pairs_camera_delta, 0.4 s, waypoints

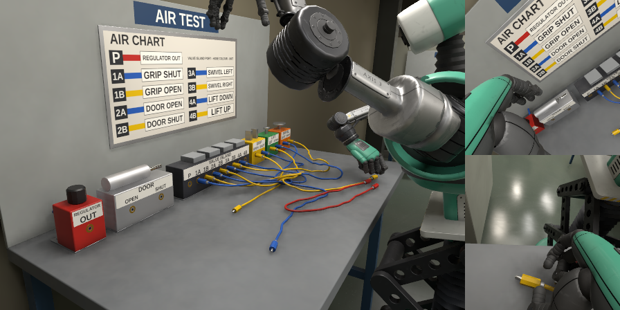R 492 64 1193, 31 85 43, 52 23 -82, 14, tips 17 27 106, 17 68 107, 6 44 74, -10 40 66, -22 39 60. L 21 -294 754, 0 96 26, 83 15 -54, 96, tips 15 12 123, 21 -106 124, 4 -106 125, -13 -107 122, -28 -104 102. Base. Camera 404, 0 -96 -27

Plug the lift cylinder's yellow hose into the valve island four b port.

R: position x=+5 y=+24 z=+12 rotation rx=+0.1 ry=-0.9 rz=+0.2 grip=-5 thumb thumb_x=+0 thumb_y=+6 thumb_z=-3 index index_x=+1 index_y=-8 index_z=-3 middle middle_x=+0 middle_y=+0 middle_z=+0 ring ring_x=+0 ring_y=+0 ring_z=-1 little little_x=+1 little_y=+0 little_z=-1 | L: position x=+0 y=+0 z=+0 rotation rx=+0.1 ry=-0.1 rz=+0.1 | base forward=+0 left=+0 turn_left=+0.1
